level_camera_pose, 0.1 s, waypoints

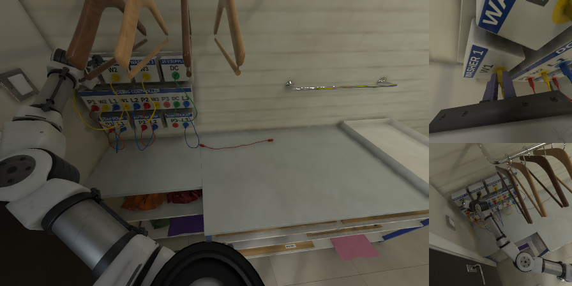R -557 202 630, -57 41 71, 64 76 7, 12. Base. Camera 608, 0 67 74, 100 0 0
R361550408443541571564576507012 B500500500

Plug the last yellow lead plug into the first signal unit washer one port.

R361550407443541571564576507032
